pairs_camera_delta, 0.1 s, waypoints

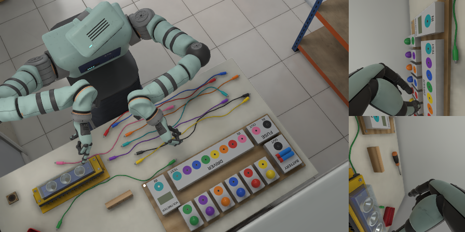R -326 114 1200, -52 63 57, 49 77 -40, 61, tips 13 -11 103, 13 89 104, 5 37 63. L 19 77 1275, 70 17 69, -21 -88 43, 7, tips 13 -24 104, 14 -52 104, 6 -36 62. Base. Camera 2180, -1 -39 -92

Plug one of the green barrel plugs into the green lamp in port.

R: position x=+0 y=+0 z=+0 rotation rx=-0.1 ry=-0.1 rz=-0.5 grip=-1 thumb thumb_x=+0 thumb_y=+0 thumb_z=+0 index index_x=+1 index_y=+0 index_z=+0 middle middle_x=+0 middle_y=+0 middle_z=+0 | L: position x=-18 y=+38 z=+10 rotation rx=-0.6 ry=-0.1 rz=-0.3 grip=-7 thumb thumb_x=+0 thumb_y=-3 thumb_z=+0 index index_x=+0 index_y=+1 index_z=+0 middle middle_x=-1 middle_y=+0 middle_z=+0 | base forward=+0 left=+0 turn_left=+0.0
